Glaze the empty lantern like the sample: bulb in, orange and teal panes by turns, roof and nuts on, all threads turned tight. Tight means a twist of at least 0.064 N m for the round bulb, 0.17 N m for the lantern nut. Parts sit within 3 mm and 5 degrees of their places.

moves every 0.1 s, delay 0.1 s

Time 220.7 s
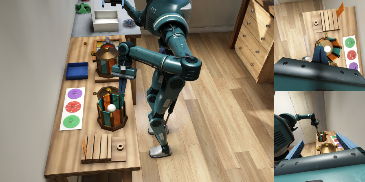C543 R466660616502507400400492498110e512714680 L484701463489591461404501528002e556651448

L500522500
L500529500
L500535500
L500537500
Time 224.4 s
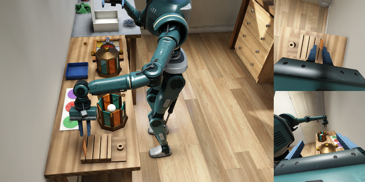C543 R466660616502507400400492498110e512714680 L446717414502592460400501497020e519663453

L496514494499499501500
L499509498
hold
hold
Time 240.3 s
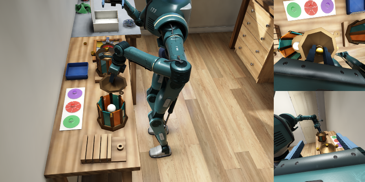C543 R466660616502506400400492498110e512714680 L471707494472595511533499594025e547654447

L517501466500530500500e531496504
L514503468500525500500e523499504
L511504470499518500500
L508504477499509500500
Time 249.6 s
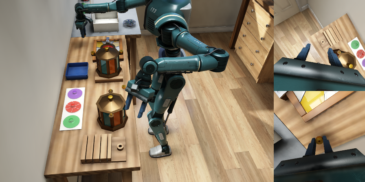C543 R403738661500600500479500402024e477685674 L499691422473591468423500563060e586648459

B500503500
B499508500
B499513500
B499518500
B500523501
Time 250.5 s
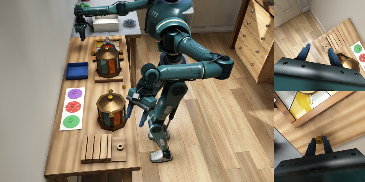C543 R404738649500600500480500402024e479685660 L500691410474591467423500563060e588648445

B499538501
B499538501
B499538501
B498537500
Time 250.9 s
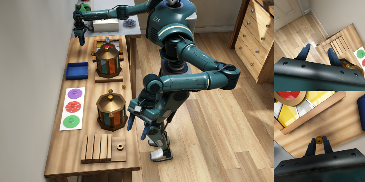C543 R406738631500600500480500402024e480685645 L502691393474591468422500563060e589648430

B498535500
B499533500
R500500500 B499530501
B499526501
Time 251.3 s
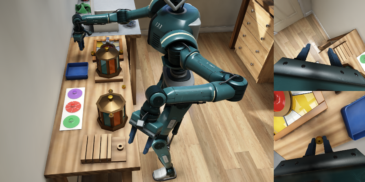C543 R407738616500600500480500402024e481685630 L504691378474591468422500563060e591648415

B499522500
B500517500
B500512500
B500507500
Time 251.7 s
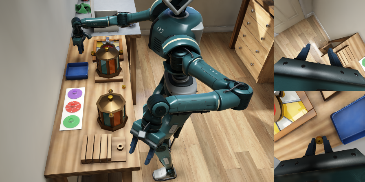C543 R408738607500600500480500402024e482685620 L505692368474591468422500563060e592648405

hold
hold
hold
hold
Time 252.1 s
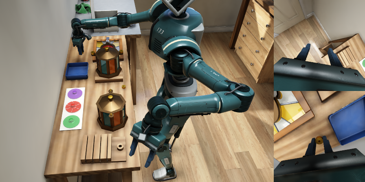C543 R408738605500600500480500402024e482685618 L505691367474591467422500563060e592648404

hold
R501488499
R502477496500498500500
R507467486500489500500
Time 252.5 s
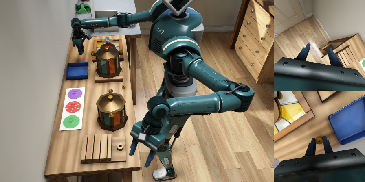C543 R408737605500600500480500402024e482685618 L505691367474591467422500563060e592648404

R513465476500478500500
R517464469500472500500e499483511
R520466465500469499500e498475512
R521469463500468499500e496472509
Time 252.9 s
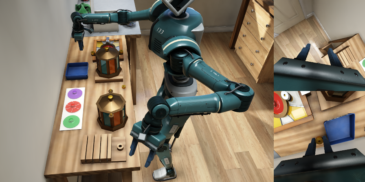C543 R411724598499600500501500400024e482680622 L505691367474591467422500563060e592648404

R522472461500469499500e495472505
R523478458500474499500e494476500
R524484455499479499500e492478495
R526492453499484499500e492489490
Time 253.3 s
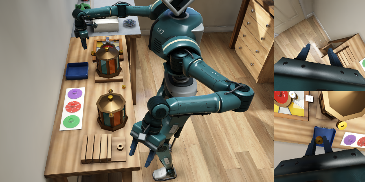C543 R421711580500600501547501412024e480669624 L505691367474591467422500563060e592648404

R527496452500487500500e491496485
R527500451500488500500e490502480
R526499450499489500500e489498478
R527500450499489499500e488494475
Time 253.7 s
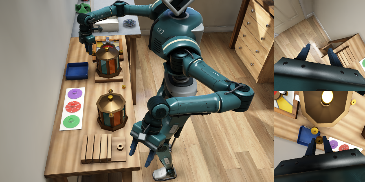C543 R432708559500600500565501424024e476666619 L505691367474591467422500563060e592648404

R527500451500488499500e488494472
R526500451500488500500
R526500451500489500500
R527499451499489500500
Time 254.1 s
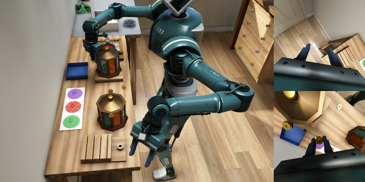C543 R443709538500600500577500436024e471664607 L505691367474591467422500563060e592648404

R527499451499488500500
R527500451500488500500
R526500451500488500500
R526500451499489500500
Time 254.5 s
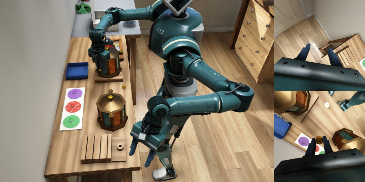C543 R454708517500600500586500450024e468664590 L505691367474591467422500563060e592648404

R525499452499489500500
R523500457500490500500
R519501464500492500500
R513504477499494500500
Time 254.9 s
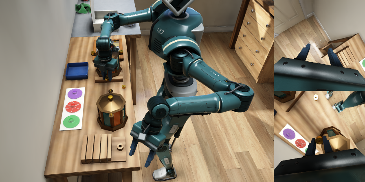C543 R464708497500600500593500464024e468663571 L505691367474591467422500563060e592648404

R506507489
R502506497
R500503499
hold
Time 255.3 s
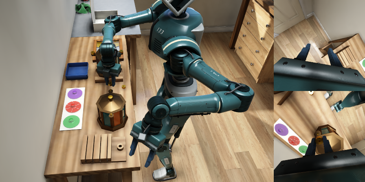C543 R467711491500600500595500469024e470664566 L505691367474591467422500563060e592648404

hold
R500500500
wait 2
R498507503501495500500
R497512505501491500500
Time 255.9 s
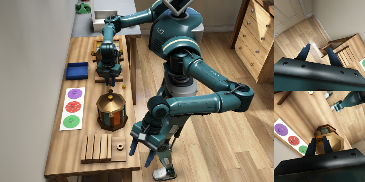C543 R467711491500600500595500469024e470664565 L505691367474591467422500563060e592648404

R497512504500493500500
R499508501
R500507500500499500500
R500506500
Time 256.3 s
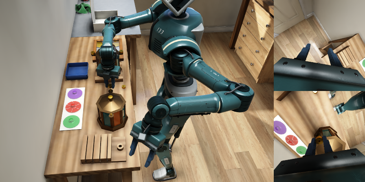C543 R466716492500600500597500477024e470666567 L505691367474591467422500563060e592648404

R500506500
R500505500
R500504500
R500503500
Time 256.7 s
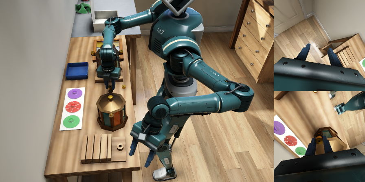C543 R466718492500600500598500478024e470667567 L505691367474591467422500563060e592648404

R500503500
R500504500
hold
hold
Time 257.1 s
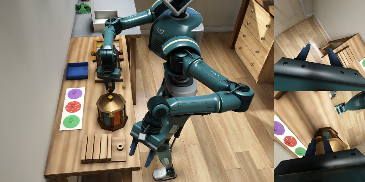C543 R466720492500600500597500478024e470668567 L505691367474591467422500563060e592648404

hold
R500501500
R500503500
R500504500
R501504500500503500500
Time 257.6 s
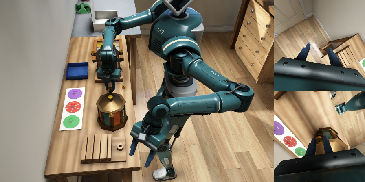C543 R466720492500600500597500478024e470668567 L505691367474591467422500563060e592648404

R501502500500519500500e502508500
R501501500500538500500
R501501500500551500500
R501501500500558500500
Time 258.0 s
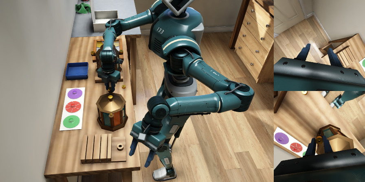C543 R466721492500600500583500445024e470670567 L505691367474591467422500563060e592648404

R501501500500561500500
R501501499500561500500
R501501499500560500500e503511499
R501501499500561500500
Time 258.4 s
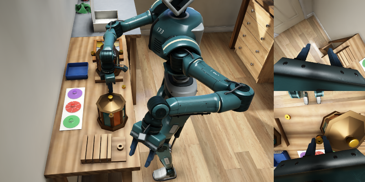C543 R466721492500600500513500401024e471673567 L505691367474591467422500563060e592648404

R501501499500561500500
R501501499500561500500
R501501499500561500500e501502500
R501501499500561500500
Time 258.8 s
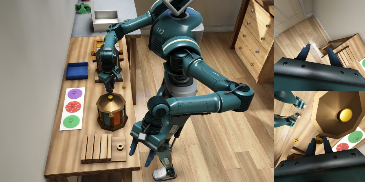C543 R466721492500600501432501426024e472677566 L505691367474591467422500563060e592648404

R501501499500561500500
R500501498500561500500e500500500
R500501498500561500500
R500501498500561500500e500500500
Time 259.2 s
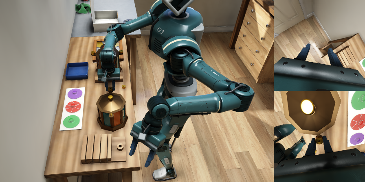C543 R466721493500600501400500493024e472677566 L505691367474591467422500563060e592648404

R500501498500561500500e499497501
R500501498500561500500
R500501498500561501500
R500501499500561501500e500500500
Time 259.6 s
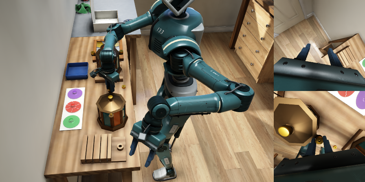C543 R466721492501600501439500579024e472677566 L505691367474591467422500563060e592648404

R500501499500561500500
R500501499500561500500e500500500
R500501499500560500500e499498500
R500501499500560500500
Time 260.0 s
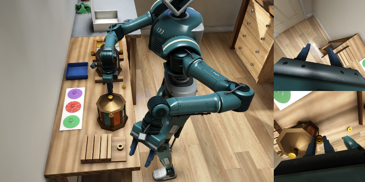C543 R466721492500600501521499598024e472677566 L505691367474591467422500563060e592648404

R500501499500561500500
R499501499500559500500
R500501499500551500500
R500500499500540500500
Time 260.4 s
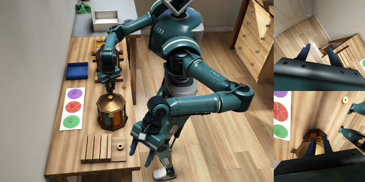C543 R466721492500600500582499557024e473679566 L505691367474591467422500563060e592648404

R500500499500523500500
hold
hold
hold
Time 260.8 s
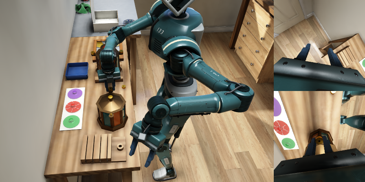C543 R466721492500600500597500522024e474681565 L505691367474591467422500563060e592648404

R500500499500500500510
R500500499500500500507
hold
hold
R500500501500489500500
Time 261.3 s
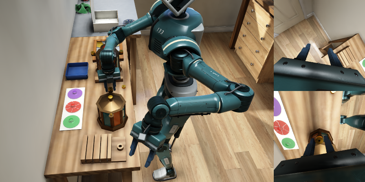C543 R466721492500600500598500522031e474681565 L505691367474591467422500563060e592648404

R500501501500471500500
R500501500500454500500
R500500500500445500500
R500500500500441500500
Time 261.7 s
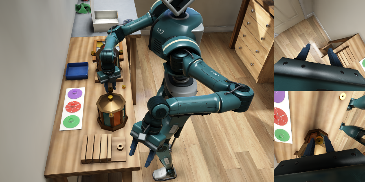C543 R466722492500600500588499548031e473679566 L505691367474591467422500563060e592648404

R500500500500440500500
R500500500500440500500
R500500501499440500500
R500500501499439500500
